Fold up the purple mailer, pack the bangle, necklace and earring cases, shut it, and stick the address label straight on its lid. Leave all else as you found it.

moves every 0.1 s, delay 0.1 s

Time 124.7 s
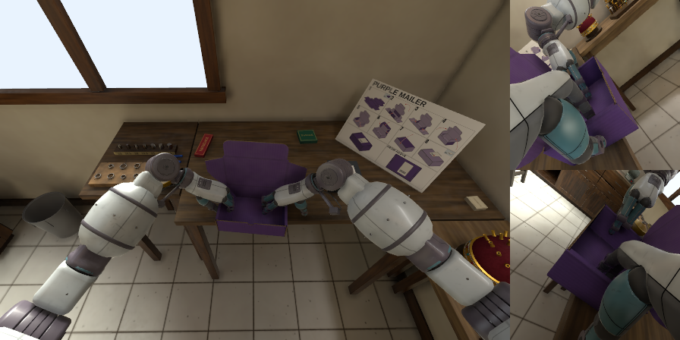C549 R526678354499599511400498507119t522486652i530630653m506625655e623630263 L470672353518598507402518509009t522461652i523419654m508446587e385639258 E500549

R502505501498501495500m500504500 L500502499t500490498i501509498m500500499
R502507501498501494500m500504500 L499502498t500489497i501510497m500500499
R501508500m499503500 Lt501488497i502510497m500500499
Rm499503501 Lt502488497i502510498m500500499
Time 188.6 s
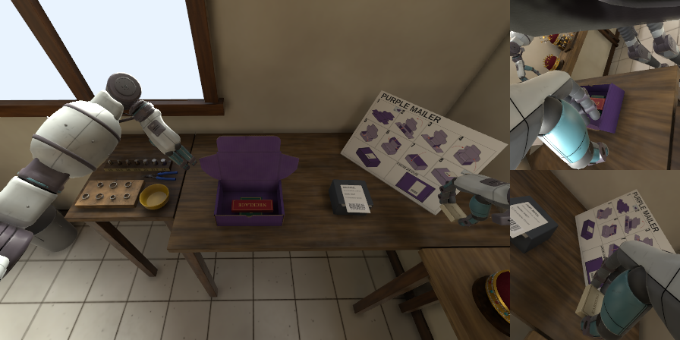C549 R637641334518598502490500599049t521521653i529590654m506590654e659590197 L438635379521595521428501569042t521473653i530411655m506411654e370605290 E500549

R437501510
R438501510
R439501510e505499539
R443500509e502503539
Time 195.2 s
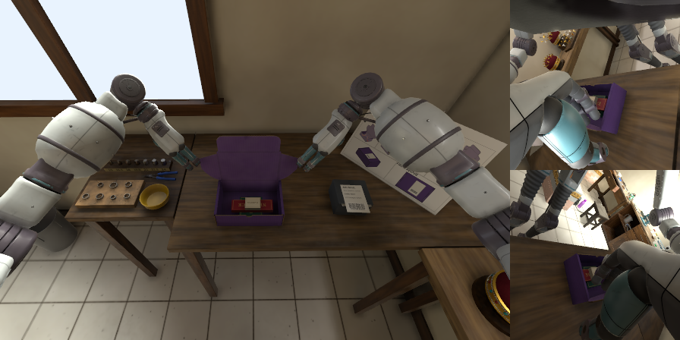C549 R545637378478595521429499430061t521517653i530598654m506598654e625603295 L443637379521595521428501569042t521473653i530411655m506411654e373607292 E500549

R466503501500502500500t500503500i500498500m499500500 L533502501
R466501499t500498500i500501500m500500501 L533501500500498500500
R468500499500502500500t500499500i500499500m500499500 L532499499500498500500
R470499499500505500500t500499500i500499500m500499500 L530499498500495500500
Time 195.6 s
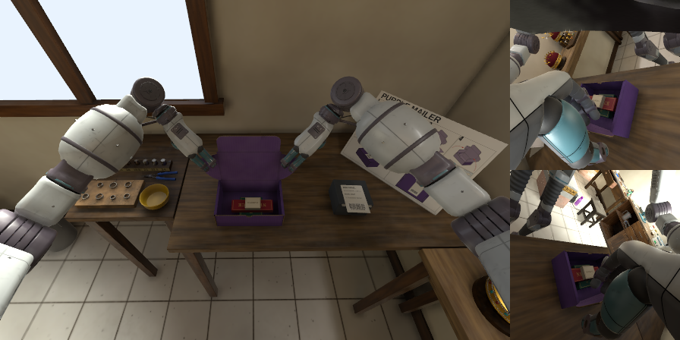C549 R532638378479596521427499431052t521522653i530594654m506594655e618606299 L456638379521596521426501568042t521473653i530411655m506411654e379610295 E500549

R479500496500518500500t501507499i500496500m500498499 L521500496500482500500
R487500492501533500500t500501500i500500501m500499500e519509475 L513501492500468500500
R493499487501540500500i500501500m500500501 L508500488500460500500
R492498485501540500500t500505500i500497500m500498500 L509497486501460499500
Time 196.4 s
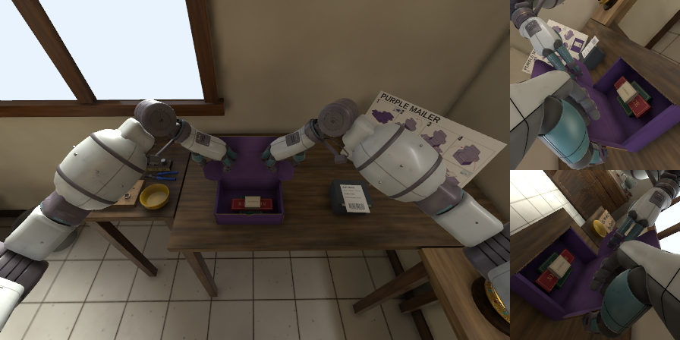C549 R520638372502596529400500506032t522533652i530583653m506588653e624613285 L468638373498596529400500494044t520476653i530411655m506412654e374620279 E500549

R483500495500516500500t500504500i500500501 L517499496500483500500m500498501
R485500497500510500500t500500501 L516499498501489500500t503496500m499497501
R489500499500505500500 L511500499501495500500
R493501500t501494501i501505501m500502501 L507500499500498500500t503496499
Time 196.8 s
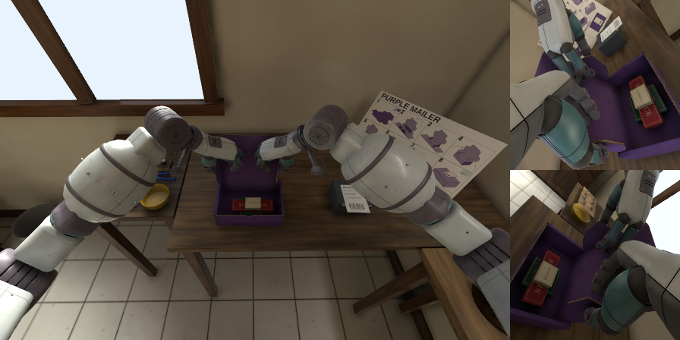C549 R514638371508596528403501526029t521534653i529582654m506585653e620617286 L474638372492596528404500473044t520475654i530411655m506412654e378623279 E500549

Rt501491501i501507501m500505501 Lt503496499m500497501
Rt501491501 Lt503496499
hold
R500500500t501498500 Lm500499500
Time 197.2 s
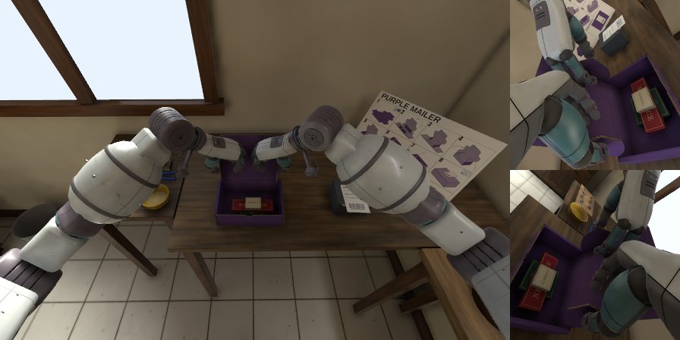C549 R513638371508596528404501527045t521523654i530588655m506589654e620617286 L475638371492596528404500472043t522473653i530411655m506409655e379623279 E500549

Rt502501499 Lt501497500
Rt502502499
Rt502504499 Lm500500499
Rt501505500m499500500 L501501500
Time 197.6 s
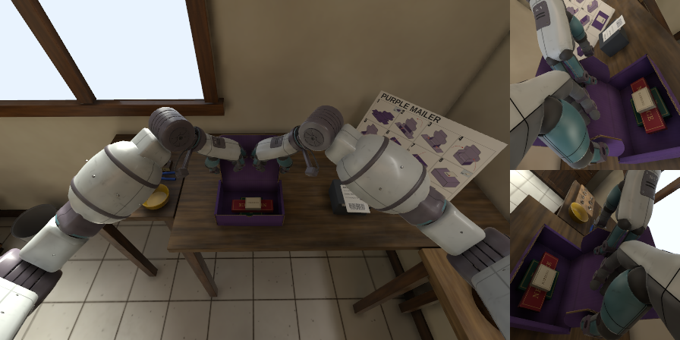C549 R513638371508596528404501526047t521522653i530589655m506589654e620617286 L475638371492596528404500472043t522473653i530411655m506409655e379623279 E500549

Rt501505500 Lm500501500
Rt501505500 Lt500498500
Rt501505500 Lm500501500
hold
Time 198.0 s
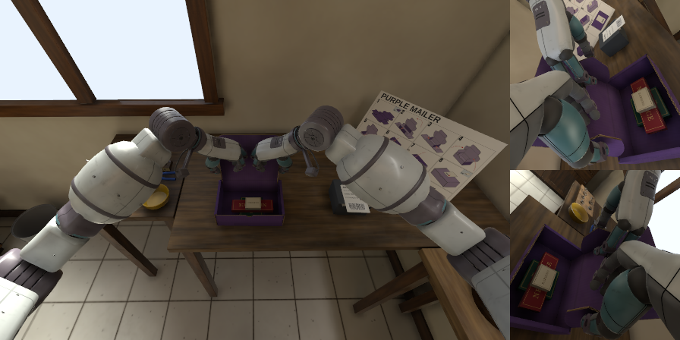C549 R513638371508596528403501526044t522525653i530589655m506589654e620617286 L475638371491596528404499472042t522473653i530411655m506410655e379623279 E500549

Rt501505499 Lt500498500
hold
R501497501500500500500t500502500i500497500m500498500 L498497501500501500500t500501500i500498500m500498500
R507486501500496500500t500502500i500499500m500499500 L493487501500504500500t500503500i500496500m500496500
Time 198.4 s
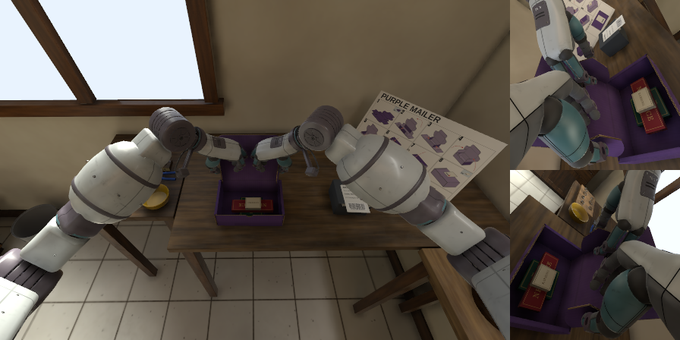C549 R513638371508596528403501526041t522527653i530589655m505589654e620617286 L475638371491596528404499472042t522473653i530411655m506411654e379623279 E500549

R511472501500493501500t500508499i499495499m500497499 L486475501500507499500t500503500i500497500
R511460499500493504500t501515497i499492498m500496499 L480465499497512498500t500503499
R505458496499498507500t501517496i500490497m501495498 L474464496493512496500
R497465494497511510500t501512497i500492498m501495499 L463467495486503492500t500501500
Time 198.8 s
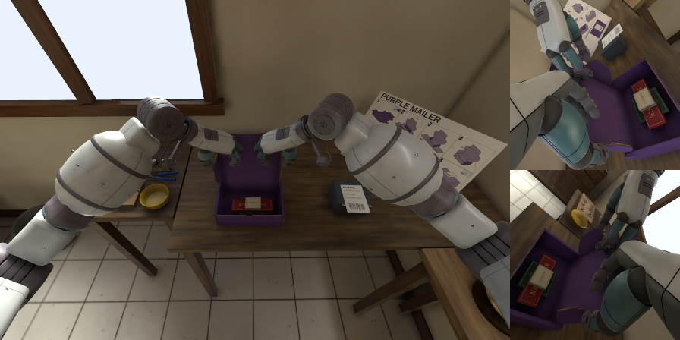C549 R517627370503596528402497519027t522536652i529582653m505586654e624611288 L470628371496596527401501484049t521477653i530407655m506407654e373616282 E500549

R491473494496523511500t499491502i500506502m500501501 L455476496481492488500
R488477494496529512500 L452487504482485483500
R488476494497530512500 L456497513487482481500
R488477495497530512500 L463507519492483480500
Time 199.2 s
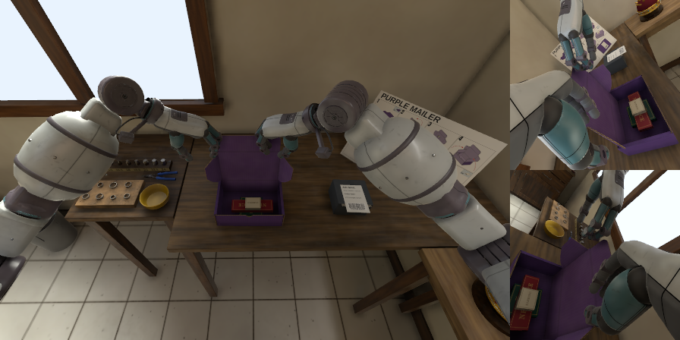C549 R513615368495597524414484548032t522533653i530585654m506585654e621615286 L454619370514599506405515472050t521478653i530407655m506407654e365613275 E500549

R488479496497530512500 L471511522496485482500
R486481500498530511500 L479512520499488485500
R483484505500531509500 L485509515500491489500
R480488512502531507500 L491506507500495494500
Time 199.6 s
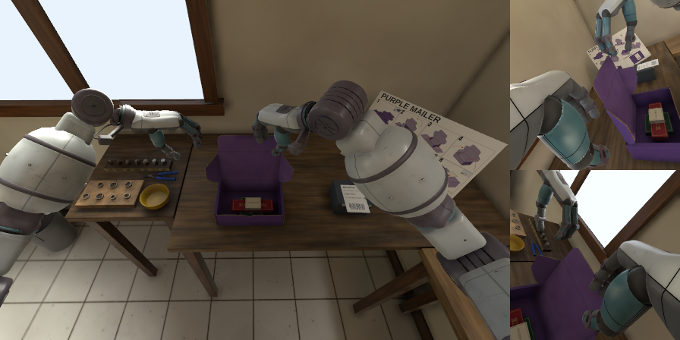C549 R508607367489597523444475579035t521530653i529586655m506586654e610624288 L444622378535593506418534454050t521477653i530407655m506407654e365619267 E500549

R477493517503531504500
R476497522504529502500
R477499522504526501500
R482500519504521500500
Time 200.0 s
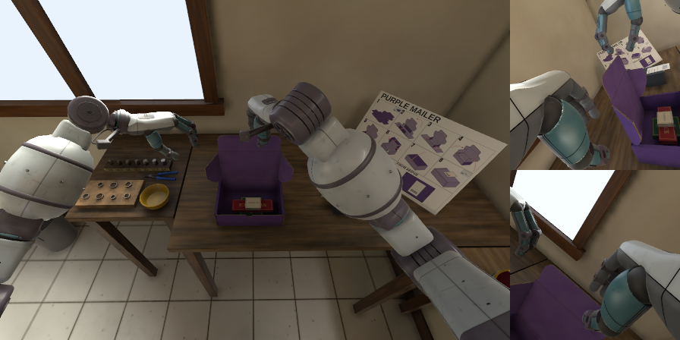C549 R499604375493595530482469593035t521530653i529586655m506586654e589629295 L443623379538592507420537452050t521477653i530407655m506407654e366620266 E500549

R486500513503516499500
R493500507
R497500502501503499500
hold
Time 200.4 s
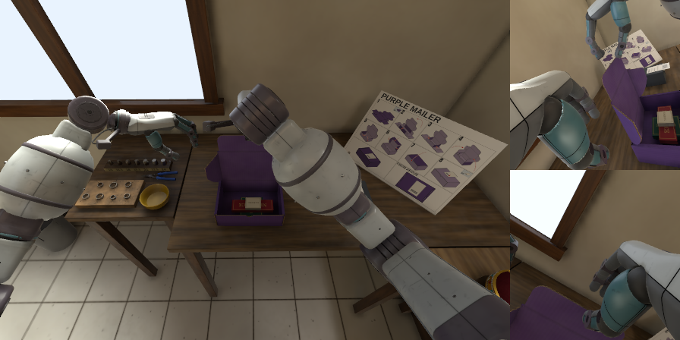C549 R495603380499594534500466594035t521530653i529586655m506586654e580630299 L443623379538592507420537452050t521477653i530407655m506407654e366619266 E500549

hold
R500509502i500499500
R500517503t500504500i500495500m500496500
R501523501501500500500t500505500
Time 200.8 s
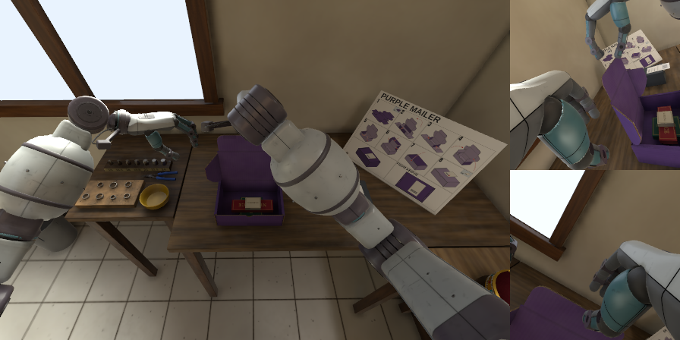C549 R495606380500594534500466594035t521530653i529585655m506586654e580631297 L443623379538592507420537452050t521477653i530407655m506407654e366620266 E500549

R501520499502500500500i500494500m500495500
R501516499503500500500t500503500i500494500m500495500
R500511499503500500500t500503500i500494500m500495500
R500507499504500500500i500494500m500495500
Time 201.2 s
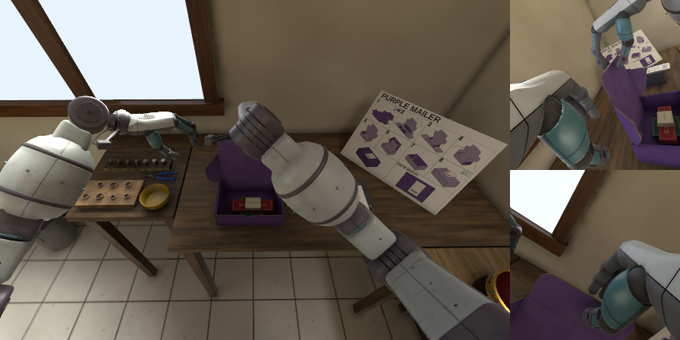C549 R495612380500593536500464593024t522535653i529579655m506580654e582634293 L443623379538592507420537452050t521477653i530407655m506407654e365620266 E500549

R499503499504500500500t500503500i500494500m500495500
R500501499505500500500t500504500i500494500m500495500
R500501499505500500500i500494500m500495500
R501502497507500500500t500504500i500494500m500495500
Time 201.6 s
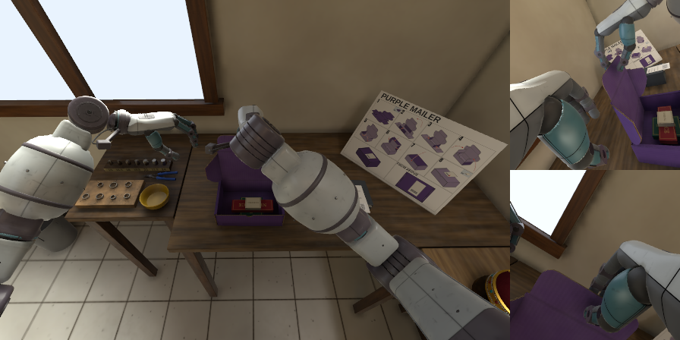C549 R495614380500591542500458591012t522539653i529571655m506573654e585636289 L443623379538592507420537452050t521477653i530407655m506407654e366620266 E500549

R500502494510500500500t500504500i500494499m500495500
R500503489514500500500t499504500m500495500e516507481
R500504485518500500500t499501500i500498499m500495500
R501507482524500500500t500504498i500495498m500499499
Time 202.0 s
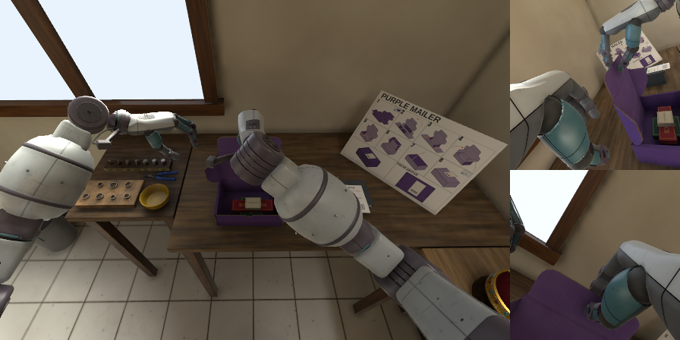C549 R495614378500585553500447585004t522543653i529566655m506568655e588638285 L443623379538592507420537452050t521477653i530407655m506407654e366620266 E500549

R501511479528500500500t501511497i500491497m500499498e522516457
R501514477531500500500t502516495i500488495m500497497e522515455
R500518478531500500500t501514496i499487495e520511459
R500522481532500499500e519504470
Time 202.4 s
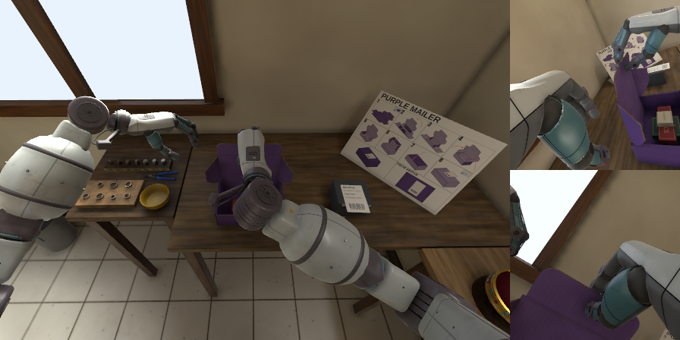C549 R495616370500557582501418557001t522545652i530566655m505567654e598644266 L443623379538592507420537452050t521477653i530407655m506407654e366620266 E500549

R500526484532500499500e515501481
R500529487530500499500m501495498e508501489
R500530490527499499500
R500527494520499500500
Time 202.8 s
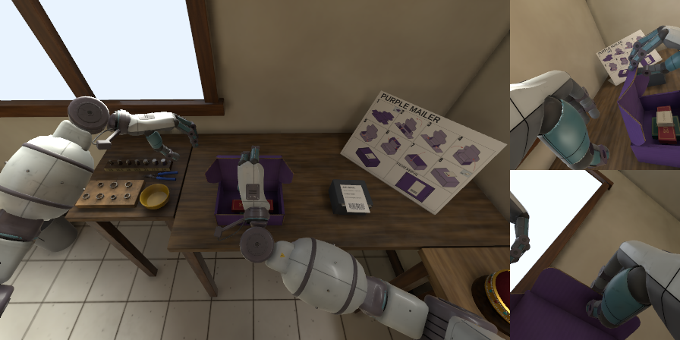C549 R495623364500519598500402519000t522548652i529566655m506567653e602645260 L443624379538592507420537452050t521477653i530407655m506407654e365620266 E500549

R500526497512500500500 L500500501
R499523501
R499520505
R500518507
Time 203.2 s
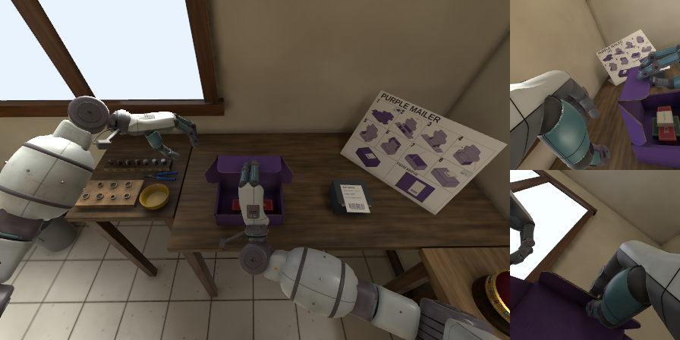C549 R495631362500503600500400503000t522546652i529565654m506566653e599646260 L443623379538592507420537452050t521477653i530407655m506407654e365620266 E500549

R500517508
R500513507
hold
R500504501
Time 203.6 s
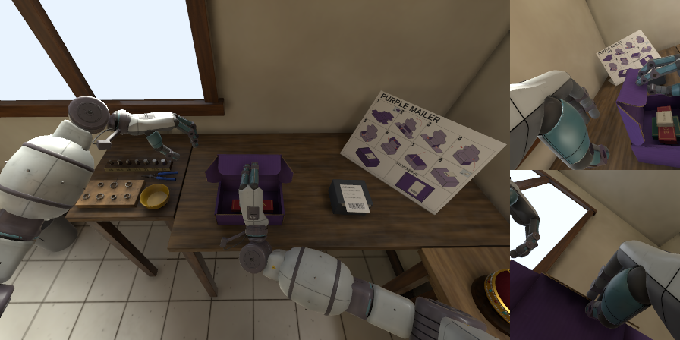C549 R495635365500501600500400501003t522545653i529568655m506570654e598646261 L443623379538592507420537452050t521477653i530407655m506407654e366620267 E500549

R500499498496499500500
R500492496493499500500
R500485496491500500500
R500480499487501500500i500485494
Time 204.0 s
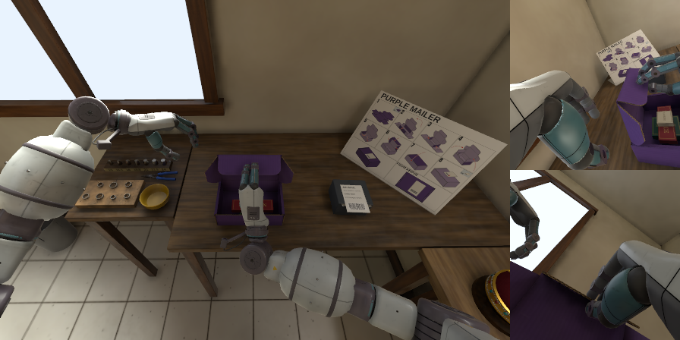C549 R495633363500504600500400504002t522546652i529567655m506568654e600646260 L443623379538592507420537452050t521477653i530407655m506407654e366620266 E500549

R500477503483501500500e505499497
R500477505480500500500e503498500
R500480507480500500500
R500487505486499500500
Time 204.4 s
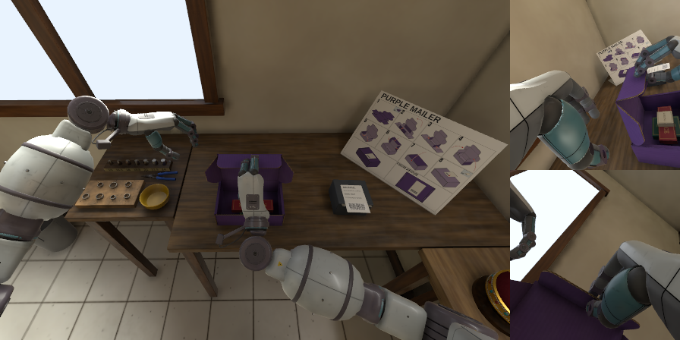C549 R495625364500529596500404529000t522547652i529565655m506566653e601646258 L443623379538592507420537452050t521477653i530407655m506407654e366619266 E500549

R500495502493499500500
hold
hold
R500500498499501500500t501508498i500489496m500497499
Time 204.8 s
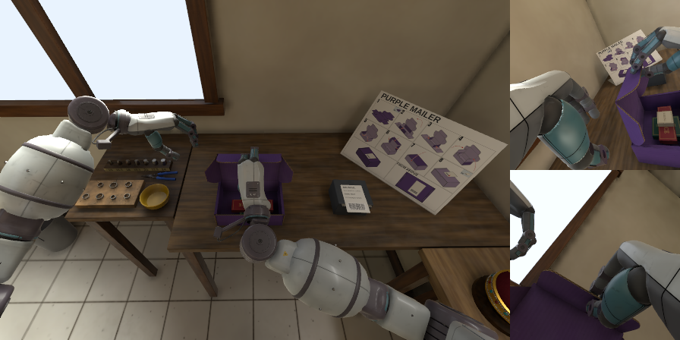C549 R495623364500538593499407538000t522547652i529565655m506566653e601645259 L443623379538592507420537452050t521477653i530407655m506407654e366620266 E500549

R500499497497500500500t500503499i500495498m500499499
R500499497497500500500t500499500i500501500m500500499
R500498498498500500500m500501500
R500495492496500500500i500501500m500501500
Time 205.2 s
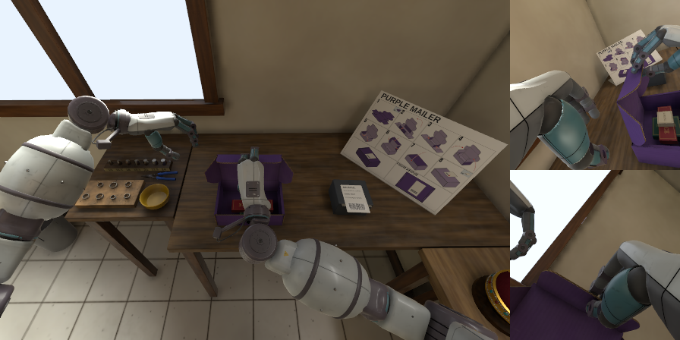C549 R495623364500540592500408540000t522546652i529566655m506567653e601646258 L443623379538592507420537452050t521477653i530407655m506407654e366620266 E500549

R501490485493500500500t500499500i500501500m500501500
R501483479486500500500t500498500i500502500m500502500e498501499
R503479478480499500500t500493500i500508500m500507500e494501504
R509480489476496498500t500489501i500513500m500512501e495500505
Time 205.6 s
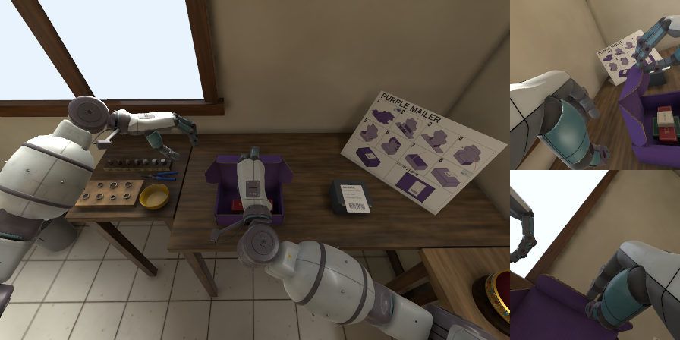C549 R495618357500553585500415553004t522544652i529569655m506569654e599646258 L443623379538592507420537452050t521477653i530407655m506407654e366619266 E500549

R516486502475492497500t500486501i500515500m500514501e504493514
R520487513475489496500t500486501i500513500m500513501
R522489518475488496500t500487500i501512500m500512500
R524492521476486496500t500490500i501509500m500510500e521473532
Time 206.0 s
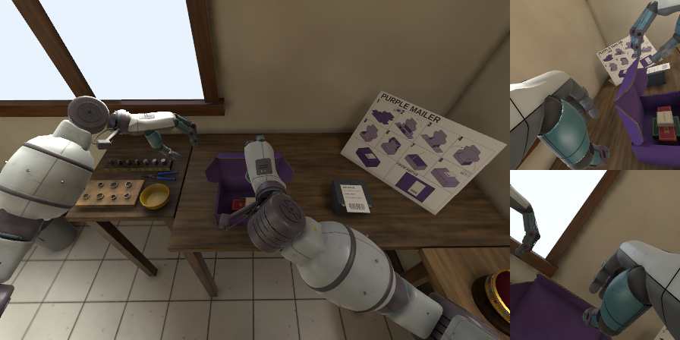C549 R501614357495578562488437577036t522529653i529585655m506585655e605640268 L443623379538592507420537452050t521477653i530407655m506407654e366620266 E500549

R525495521477484497500e513483518
R525499521479481498500t500498500i500503500e509489511 L501501499
R527504523482477499500t500501500e517487505 L508500500
R529512525486472501500e531478501 L516503501
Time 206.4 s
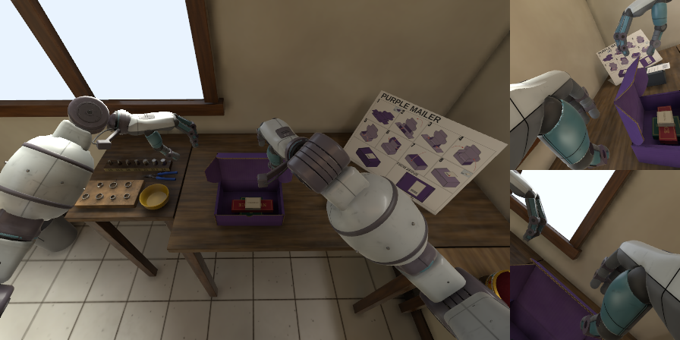C549 R510612363489592538470461587051t522521653i530592655m506593655e609635273 L443623379538592507420537452050t521477653i530407655m506407654e366620266 E500549

R530518526492469504500e541473494 L524504501
R530522524496469507500e540473492 L528505500
R527523521498471508500e530479494 L527505500
R523521519499474508500 L524503500
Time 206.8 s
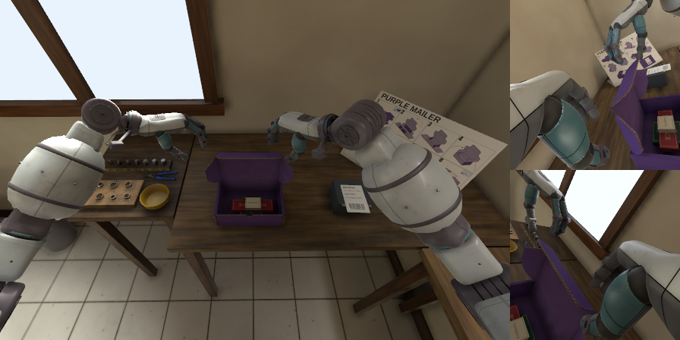C549 R522620373473595516434470569050t522523653i530593655m506593655e624623272 L452625379538592506420536452050t521477653i530407655m506407654e370622269 E500549

R517518516500479507500 L520503501
R512515512500484505500 L516503501
R507509506500491503500 L509502500
hold
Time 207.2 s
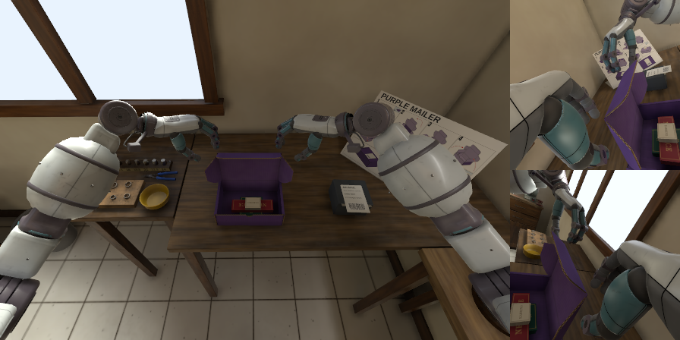C549 R528626379462592507420464549050t522523653i530593655m506593655e626621274 L460626380538592507420536452050t521477653i530407655m506407654e373624271 E500549

hold
hold
L500500500
hold
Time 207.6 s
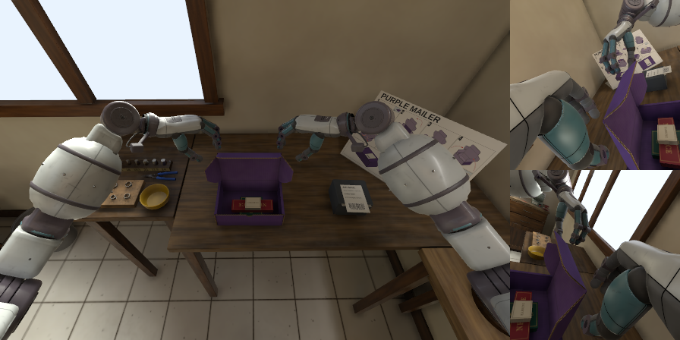C549 R528626379462592507420463548050t522523653i530593655m506593655e626621274 L460626380538592507420537452050t521477653i530407655m506407654e373624271 E500549

hold
R500501501 L501500501
hold
hold
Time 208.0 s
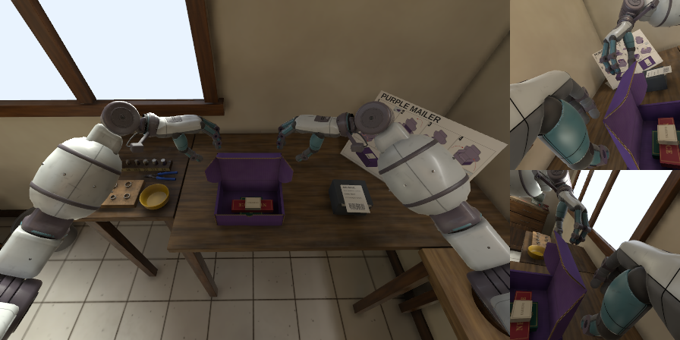C549 R528626379462592507420463548050t522523653i530593655m506593655e625621274 L461626380538592507420537452050t521477653i530407655m506407654e373624271 E500549

hold
R493506497499500499500 L507507498500500501500
R486513495 L514514495499499501500
R482517494499501498500 L518517494499499502500
R485515495500502498500 L516513495499498501500
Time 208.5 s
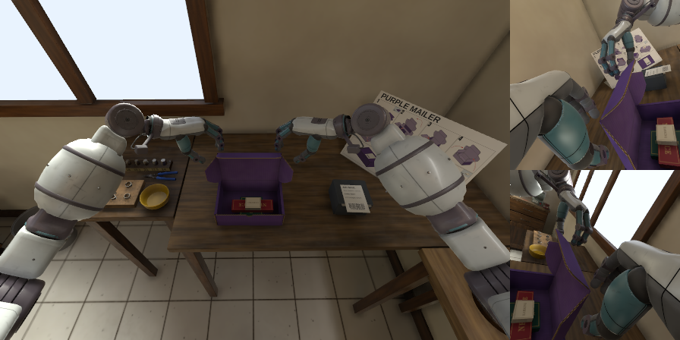C549 R525630378463593506420464548050t522523653i530593655m506593655e623623274 L464630379537593506420535451050t521477653i530407655m506407654e375626270 E500549

R490508494500506500500 L511508494500495500500e505510490
R495504492501509502500 L506505492501491499500
R497501490502512503500 L504502490502488498500
R497501489503512503500 L504500489503488497500
